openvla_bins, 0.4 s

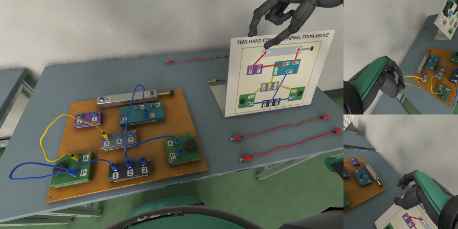R 223 -191 363, -33 49 80, -65 -74 19, 31, tips 15 24 124, 24 70 126, 6 70 125, -10 40 66, -21 39 59. L -344 -202 76, -2 59 81, -35 76 -55, 0, tips 17 -39 107, 19 -52 108, 7 -45 63, -10 -43 56, -22 -42 51. Base. Head -11 49. Camera 1316, 2 -58 -81

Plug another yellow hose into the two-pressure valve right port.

79 141 137 120 116 102 82 128 128 128 128 128 128 128 128 128 128 128 128 128 128 128 161 125 131 129 145 152 0 128 128 128 128 128 128 128 128 128 128 128 128 128 128 128 128 128 128 128 128
